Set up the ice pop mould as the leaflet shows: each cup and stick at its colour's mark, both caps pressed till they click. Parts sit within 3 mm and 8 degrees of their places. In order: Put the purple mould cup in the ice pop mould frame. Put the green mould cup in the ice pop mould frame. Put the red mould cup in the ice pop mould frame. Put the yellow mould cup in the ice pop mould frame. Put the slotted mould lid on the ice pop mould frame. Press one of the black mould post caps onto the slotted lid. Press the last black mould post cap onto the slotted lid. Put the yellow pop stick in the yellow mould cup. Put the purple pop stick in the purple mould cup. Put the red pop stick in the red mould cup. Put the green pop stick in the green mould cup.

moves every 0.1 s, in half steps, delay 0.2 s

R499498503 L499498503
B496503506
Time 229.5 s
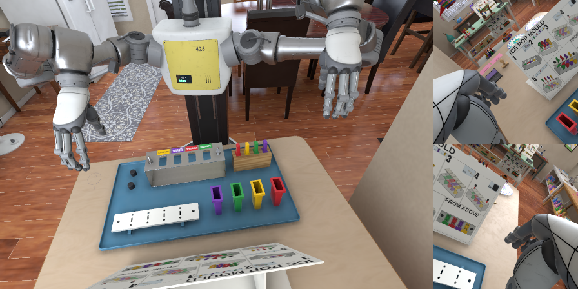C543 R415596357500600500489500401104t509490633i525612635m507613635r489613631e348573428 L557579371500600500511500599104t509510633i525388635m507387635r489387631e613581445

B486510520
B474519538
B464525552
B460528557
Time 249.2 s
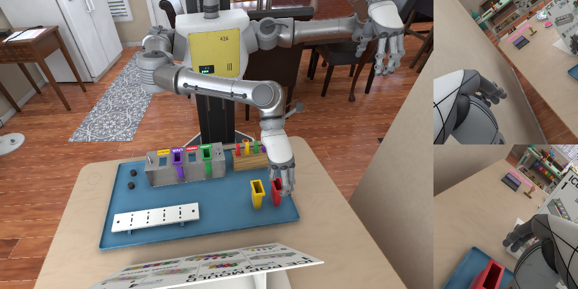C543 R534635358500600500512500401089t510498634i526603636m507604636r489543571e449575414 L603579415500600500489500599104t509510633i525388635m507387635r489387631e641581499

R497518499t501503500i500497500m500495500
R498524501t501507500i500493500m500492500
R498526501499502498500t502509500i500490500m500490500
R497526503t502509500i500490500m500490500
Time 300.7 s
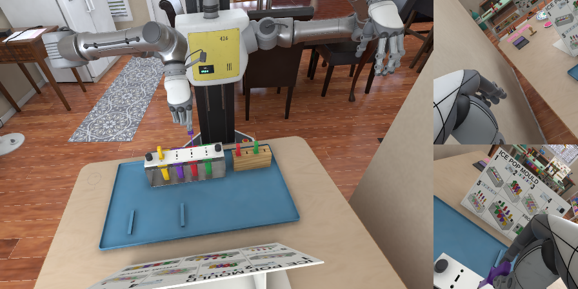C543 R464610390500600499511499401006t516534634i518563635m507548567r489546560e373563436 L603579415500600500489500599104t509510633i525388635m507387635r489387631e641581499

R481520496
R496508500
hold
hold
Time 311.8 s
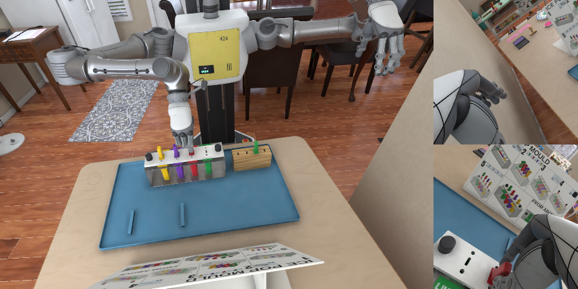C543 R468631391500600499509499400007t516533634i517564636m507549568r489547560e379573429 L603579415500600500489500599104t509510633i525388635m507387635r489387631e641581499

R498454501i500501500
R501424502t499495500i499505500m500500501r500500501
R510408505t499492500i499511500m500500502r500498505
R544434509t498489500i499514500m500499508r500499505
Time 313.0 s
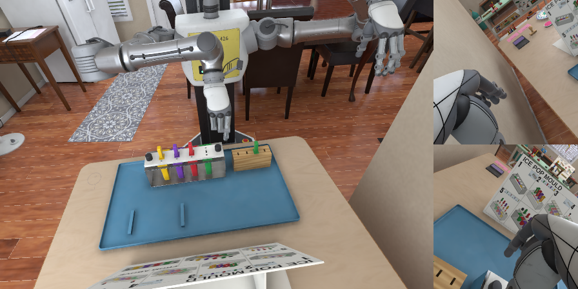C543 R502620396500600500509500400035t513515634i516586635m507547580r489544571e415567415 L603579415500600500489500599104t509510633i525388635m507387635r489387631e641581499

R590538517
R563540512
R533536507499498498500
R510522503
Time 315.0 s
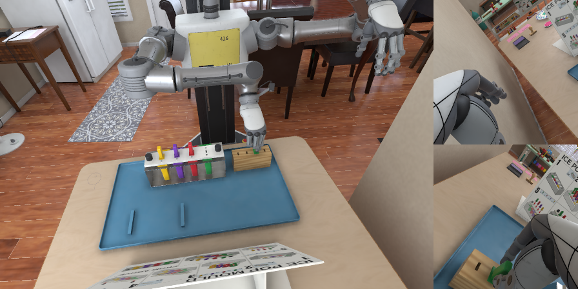C543 R524642400500600500511500401007t516533634i517565636m507548580r489544571e435578412 L603579415500600500489500599104t509510633i525388635m507387635r489387631e641581499

R499430503t501513497m500500497r500500497e497470503
R496408501t501513497m500500497r500500497
R490396502t501512497i501490497m500500497r500500497
R478400500t501511497m500500497r500501497
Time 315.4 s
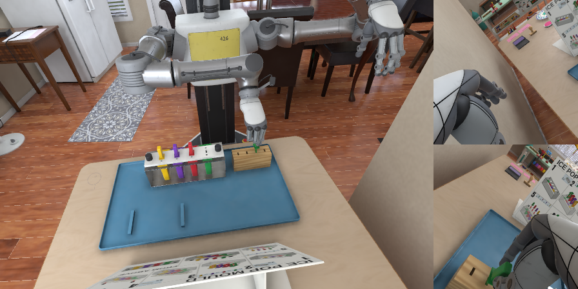C543 R524632399500600500511500401006t516534634i518563635m507548575r489544567e434571413 L603579415500600500489500599104t509510633i525388635m507387635r489387631e641581499

R450422493t501511497i501489496m500500497r500501497
R421446485
R401466482t501511497m500500497r500501497
R395476483
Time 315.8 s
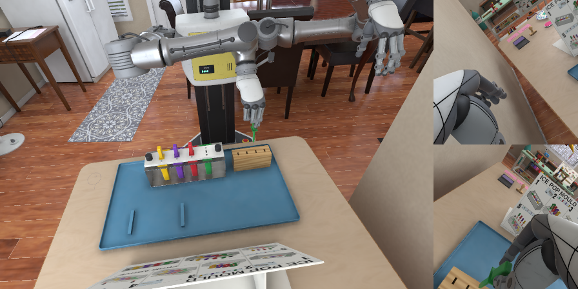C543 R517613398500600499511499401006t516534634i517563635m507548571r489545563e424562415 L604579415500600500489500599104t509510633i525388635m507387635r489387631e641581499

R397480484t501511497m500501497r500501498
R399482483
R402500484
R411520487
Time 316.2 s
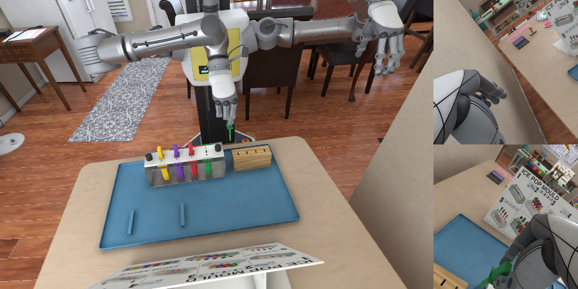C543 R496608395501600499511499401006t516534634i517563635m507549568r489546561e403561420 L603579415500600500489500599104t509510633i525388635m507387635r489387631e641581499

R441534491
R473536496500498500500
R494524500
R499508503501500502500
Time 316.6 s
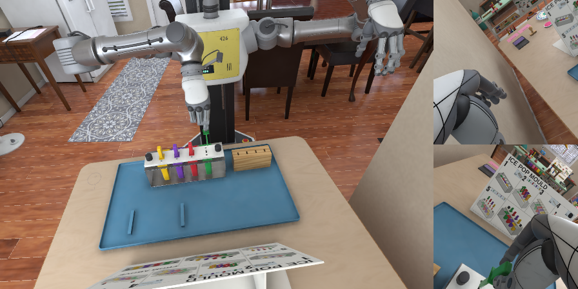C543 R481613392500600499511499401006t516534634i517563635m507549568r489546560e390565424 L603578415500600500489500599104t509510633i525388635m507387635r489387631e641581499

hold
hold
hold
R496502501499504498500
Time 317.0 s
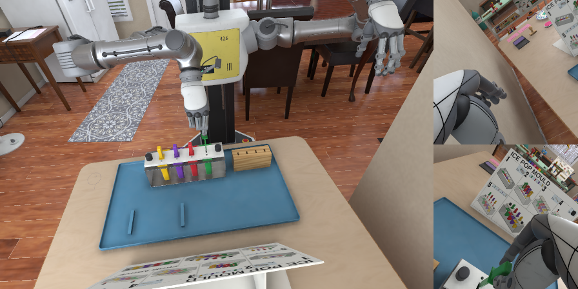C543 R480615392500600500511500401006t516534634i517563635m507549568r489546560e390565424 L603579415500600500489500599104t509510633i525388635m507387635r489387631e641581499

R496508501499506498500
R497510503
R499510503
R499508503
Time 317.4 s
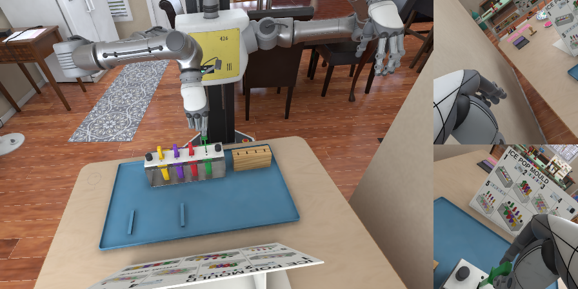C543 R480617392500600500509500400006t516534634i517563635m507549568r489546560e390566424 L603579415500600500489500599104t509510633i525388635m507387635r489387631e641581499

R498508501
hold
hold
R499500503
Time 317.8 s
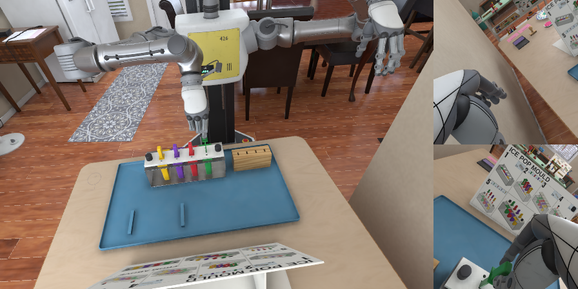C543 R480618392500600500509500400006t516534634i517563635m507549568r489546560e390567424 L603579415500600500489500599104t509510633i525388635m507387635r489387631e641581499

hold
hold
hold
R496512501
R496528501
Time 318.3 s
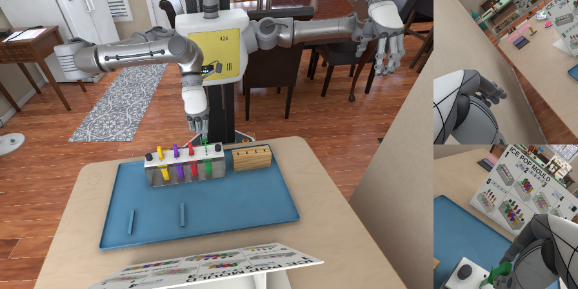C543 R480619392500600500509500400006t516534634i517563635m507549568r489546560e390567424 L603579415500600500489500599104t509510633i525388635m507387635r489387631e641581499

R499540503
R499544503
R499542503
R497536503
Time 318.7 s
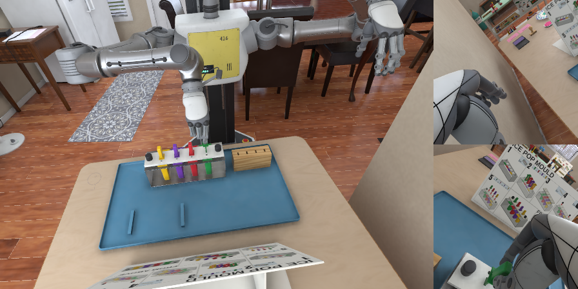C543 R480626392500600500509500400006t516534634i517563635m507549568r489546560e391571423 L603579415500600500489500599104t509510633i525388635m507387635r489387631e641581499

R496520501499500498500
hold
hold
hold
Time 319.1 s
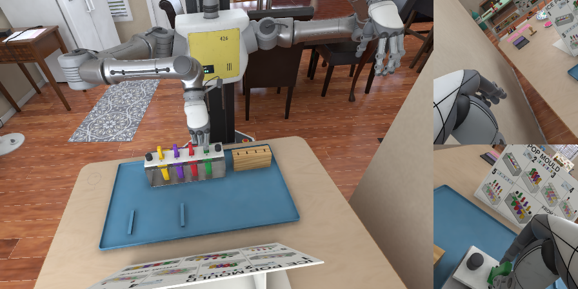C543 R480631392501600500509499400006t516534634i517563635m507549568r489546560e390574422 L603579415500600500489500599104t509510633i525388635m507387635r489387631e641581499

Rt501506499i501495499
R498496501t500501500i500499500
R498494501t500499500i500501500
R499492503
R499480503t500499500i500501500
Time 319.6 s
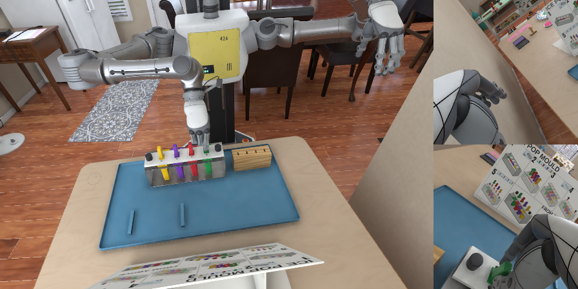C543 R480631392501600499509499400008t516533634i517564636m507549568r489546560e390574423 L603579415500600500489500599104t509510633i525388635m507387635r489387631e641581499

R499464503t500499500i500501500
R497438503t499495500i499505500m500500501r500500501
R497416508t499492500i499510500m500500502r500498505
R496408519t498490500i499513500m500498507r500497507
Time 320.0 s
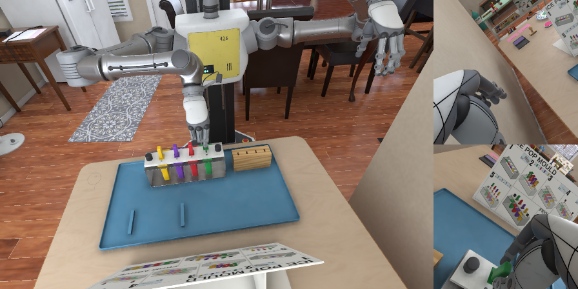C543 R480624392501600499509499400011t515530634i517566635m507549568r489546561e390570423 L603579415500600500489500599104t509510633i525388635m507387635r489387631e641581499

R494410530t498489500i499513500m500497507r500498507
R491430549t498489500i500512500m499499508r500500505
R490454564t499491500i500509500m499500506r500500504
R492488552t499496500i500506500
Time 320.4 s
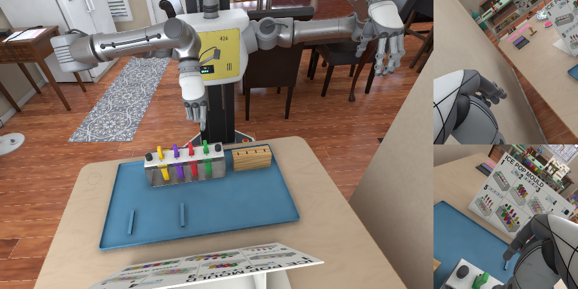C543 R479606398501600499509499400031t513517634i516583635m507546576r489543569e389560426 L603579415500600500489500599104t509510633i525388635m507387635r489387631e641581499

R494512530
R497516514
hold
hold
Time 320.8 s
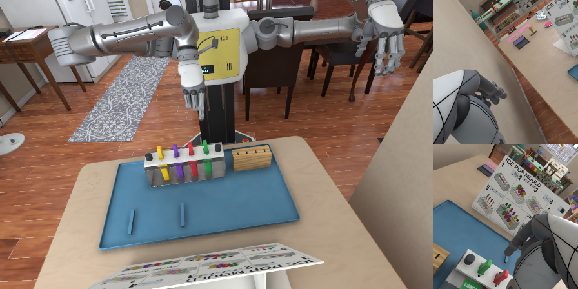C543 R479606406501600499509499400038t512513634i516588635m506547580r489543571e389559427 L603579415500600500489500599104t509510633i525388635m507387635r489387631e641581499

hold
hold
hold
hold
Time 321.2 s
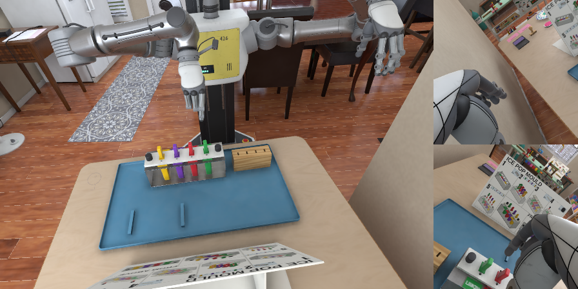C543 R479606406501600499509499400038t512513634i516588635m506547580r489543571e389559427 L603579415500600500489500599104t509510633i525388635m507387635r489387631e641581499

hold
hold
hold
hold
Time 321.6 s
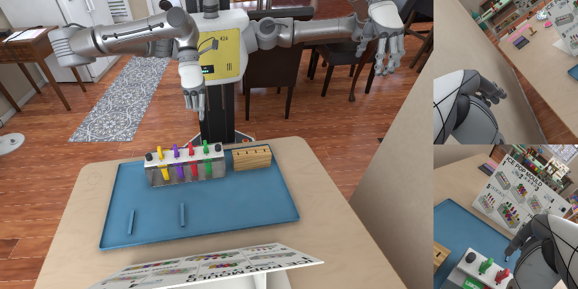C543 R479606406501600500509499400038t512513634i516588635m506547580r489543571e389559427 L603579415500600500489500599104t509510633i525388635m507387635r489387631e641581499

hold
hold
hold
hold
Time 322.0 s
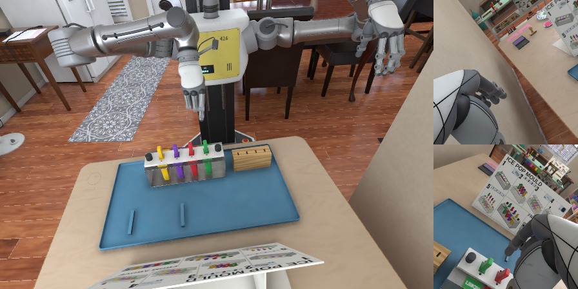C543 R479606406501600500509499400038t512513634i516588635m506547580r489543571e389559427 L603579415500600500489500599104t509510633i525388635m507387635r489387631e641581499

done
